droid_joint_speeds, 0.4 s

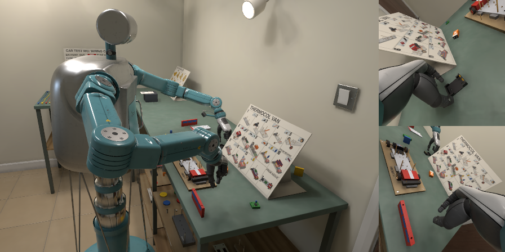R joints 62 72 -72 114 80 -45 -6, 444 -273 112, 0 0 -100, 70 72 0, 7, tips 15 31 125, 15 62 126, 6 44 74. L joints 66 40 -73 60 102 -51 -55, 579 253 30, 0 0 -100, -51 86 0, 28, tips 16 -17 125, 15 -77 125, 6 -43 74. Torso joints 360. Base. Camera 287 -1023 600, 7 93 -35, 100 -6 4

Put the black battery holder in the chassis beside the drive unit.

[0.00, 0.00, 0.00, -0.01, 0.00, 0.00, 0.00, 0.93, 0.000, 0.000, 0.000, 0.000, 0.000, 0.000, 0.000, 0.000, 0.000, -0.06, -0.07, 0.03, -0.13, 0.02, 0.02, -0.11, 0.71, 0.000, 0.000, 0.000, 0.000, 0.000, 0.000, 0.000, 0.000, 0.000, 0.000, 0.000, 0.000, 0.000]
